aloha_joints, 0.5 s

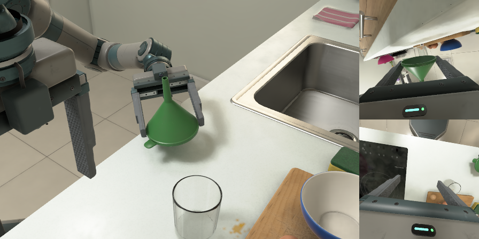R joints 110 20 -86 87 -71 102 -110, 601 -55 1124, 0 0 -100, 0 100 0, 128. L joints -19 46 23 132 95 -40 -43, 502 312 964, 73 -67 -13, 68 72 12, 111. Torso joints 644. Camera 892 -192 1446, -48 65 -59, 80 60 1
[-0.331, 0.798, 0.399, 2.311, 1.661, -0.693, -0.744, 0.87, 1.927, 0.346, -1.495, 1.524, -1.240, 1.776, -1.916, 1.00, 0.644]

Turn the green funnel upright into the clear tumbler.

[-0.078, 0.905, 0.314, 2.405, 1.512, -0.666, -1.345, 0.82, 1.926, 0.346, -1.495, 1.524, -1.240, 1.776, -1.916, 1.00, 0.644]
